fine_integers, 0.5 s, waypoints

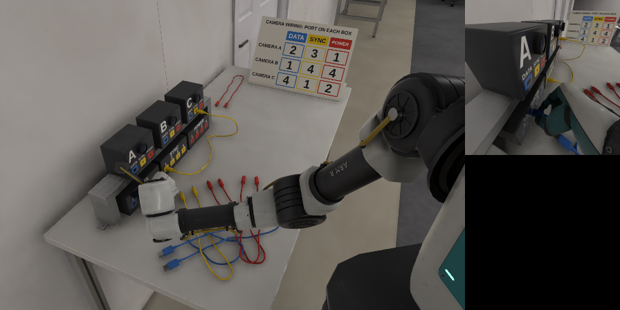R 435 -607 35, 45 -34 -82, -56 -83 4, 1, tips 15 35 123, 16 59 125, 7 45 62, -10 43 56, -22 42 51. Base. Camera 335 115 722, -15 -77 -62, -98 19 1
43468,-60661,3518,26988,-8008,8214,137,1523,3543,12341,1567,5869,12544,680,4492,6250,-984,4255,5603,-2213,4201,5133,0,0,0

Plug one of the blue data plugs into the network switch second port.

43726,-60822,3562,26989,-7959,8292,925,1419,3022,12369,1555,6466,12565,676,4492,6237,-1043,4218,5653,-2183,4198,5143,19,-14,2
